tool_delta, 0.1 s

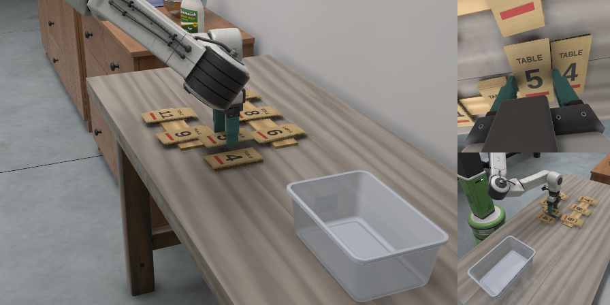R -5 656 1453, 0 100 0, 41 0 -91, 66. Base. Camera 1498, 0 44 90, 100 0 0

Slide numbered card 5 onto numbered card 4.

R488501500500500501498 B500500500
